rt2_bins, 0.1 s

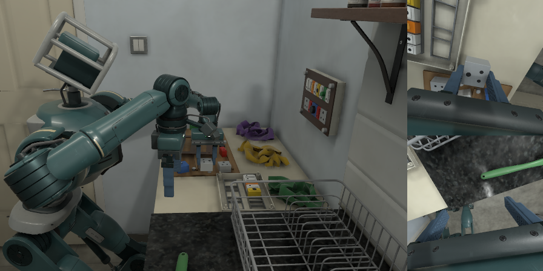R 382 -298 249, 0 0 -100, 0 -100 0, 110. L 440 108 102, -1 0 -100, -99 -14 1, 43. Base. Camera 488 -971 617, -5 93 -36, 100 6 2

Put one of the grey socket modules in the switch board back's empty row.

0 128 128 128 128 128 128 0 142 109 128 128 128 126 178 128 128 128
